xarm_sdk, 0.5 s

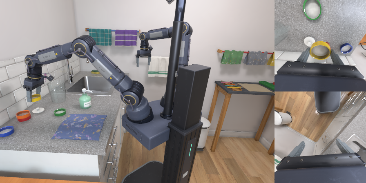R 428 -169 1155, 0 0 -100, 0 100 0, 110. L 457 636 1047, 16 19 -97, -77 63 0, 70. Base. Camera -564 657 1451, 73 -56 -39, -60 -80 3
right.set_servo_cartesian([428.3, -169.1, 1154.6, -179.9, -0.1, 180.0])
right.set_gripper_position(850)
left.set_servo_cartesian([457.2, 636.3, 1047.1, -179.9, 14.1, -129.2])
left.set_gripper_position(538)
base.move(0.0, 0.0, 0.0)

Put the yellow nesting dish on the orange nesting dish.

right.set_servo_cartesian([428.4, -169.0, 1154.6, -179.9, -0.1, 180.0])
left.set_servo_cartesian([474.2, 706.7, 1014.9, -179.7, 14.7, -129.1])
left.set_gripper_position(509)
base.move(0.0, 0.1, 0.0)
